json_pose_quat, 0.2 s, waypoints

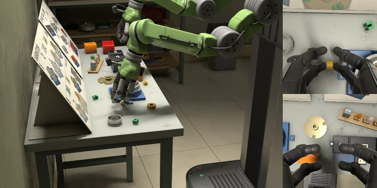R 529 -117 141, 34 3 -94, 8 -100 0, 30, tips 18 -23 131, 18 23 131, -18 23 131, -18 -23 131. L 598 220 35, 35 0 -94, 0 -100 0, 10, tips 18 13 147, 18 -13 147, -18 -14 147, -18 14 147. Base. Camera 748 1464 605, -17 -90 -40, -98 19 -1
{"right": {"position": [0.529, -0.117, 0.141], "rotation": [0.008, -0.984, -0.038, -0.172], "gripper": 0.030, "thumb": [0.018, -0.023, 0.131], "index": [0.018, 0.023, 0.131], "middle": [-0.018, 0.023, 0.131], "ring": [-0.018, -0.023, 0.131]}, "left": {"position": [0.598, 0.220, 0.035], "rotation": [0.001, 0.984, -0.001, 0.178], "gripper": 0.010, "thumb": [0.018, 0.013, 0.147], "index": [0.018, -0.013, 0.147], "middle": [-0.018, -0.014, 0.147], "ring": [-0.018, 0.014, 0.147]}, "base": [0.000, 0.000, 0.000]}

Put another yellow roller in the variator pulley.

{"right": {"gripper": 0.031}, "left": {"position": [0.596, 0.219, 0.045], "rotation": [0.006, 0.983, 0.079, 0.168], "gripper": 0.011, "middle": [-0.018, -0.012, 0.146], "ring": [-0.018, 0.012, 0.146]}}
